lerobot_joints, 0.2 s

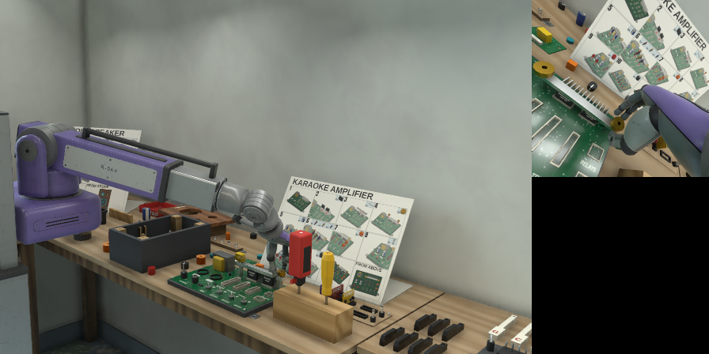R joints 61 79 107 35 -64 -74, 443 -487 73, -1 -1 -100, 100 2 -1, 30, tips 15 25 122, 24 70 123, 6 70 123, -9 32 78, -19 32 70. Torso joints 690. Base. Camera -685 -1486 646, 71 67 -21, 69 -72 3
{"j1.pos": 60.5, "j2.pos": 78.7, "j3.pos": 106.8, "j4.pos": 35.5, "j5.pos": -63.7, "j6.pos": -73.6, "grip.pos": 32, "thumb_x.pos": 15.0, "thumb_y.pos": 24.9, "thumb_z.pos": 122.3, "index_x.pos": 23.8, "index_y.pos": 70.1, "index_z.pos": 122.7, "middle_x.pos": 6.0, "middle_y.pos": 70.2, "middle_z.pos": 122.7, "ring_x.pos": -9.1, "ring_y.pos": 31.7, "ring_z.pos": 78.2, "little_x.pos": -18.7, "little_y.pos": 32.2, "little_z.pos": 70.4, "t1.pos": 689.9, "forward.pos": 0.0, "left.pos": 0.0, "turn_left.pos": 0.0}

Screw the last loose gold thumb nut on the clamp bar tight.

{"j1.pos": 61.5, "j2.pos": 79.3, "j3.pos": 141.6, "j4.pos": 37.8, "j5.pos": -75.5, "j6.pos": -89.1, "grip.pos": 33, "thumb_x.pos": 14.9, "thumb_y.pos": 24.8, "thumb_z.pos": 122.4, "index_x.pos": 23.8, "index_y.pos": 70.0, "index_z.pos": 122.7, "middle_x.pos": 6.0, "middle_y.pos": 70.2, "middle_z.pos": 122.7, "ring_x.pos": -9.2, "ring_y.pos": 31.6, "ring_z.pos": 78.0, "little_x.pos": -18.1, "little_y.pos": 32.5, "little_z.pos": 70.8, "t1.pos": 689.9, "forward.pos": 0.0, "left.pos": -0.1, "turn_left.pos": 0.0}
